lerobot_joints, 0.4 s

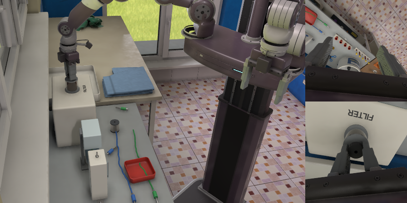R joints 46 68 9 57 0 45 -36, 433 -569 291, 1 0 -100, 17 99 0, 29. L joints 10 -5 17 119 0 48 -10, 340 235 546, 0 0 -100, 0 100 0, 94. Torso joints 936. Base. Camera 1147 528 1019, -63 -54 -55, -68 73 6
{"right_j1.pos": 45.7, "right_j2.pos": 67.8, "right_j3.pos": 9.2, "right_j4.pos": 57.3, "right_j5.pos": 0.2, "right_j6.pos": 45.1, "right_j7.pos": -35.9, "right_grip.pos": 31, "left_j1.pos": 9.9, "left_j2.pos": -4.5, "left_j3.pos": 17.5, "left_j4.pos": 118.8, "left_j5.pos": 0.0, "left_j6.pos": 48.3, "left_j7.pos": -9.9, "left_grip.pos": 100, "t1.pos": 935.7, "forward.pos": 0.0, "left.pos": 0.0, "turn_left.pos": 0.0}

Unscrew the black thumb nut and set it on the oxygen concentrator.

{"right_j1.pos": 45.6, "right_j2.pos": 67.6, "right_j3.pos": 9.6, "right_j4.pos": 57.1, "right_j5.pos": -0.2, "right_j6.pos": 45.2, "right_j7.pos": -91.3, "right_grip.pos": 27, "left_j1.pos": 9.8, "left_j2.pos": -4.7, "left_j3.pos": 17.5, "left_j4.pos": 118.9, "left_j5.pos": 0.0, "left_j6.pos": 48.3, "left_j7.pos": -9.9, "left_grip.pos": 100, "t1.pos": 935.8, "forward.pos": -0.2, "left.pos": -0.1, "turn_left.pos": 0.0}
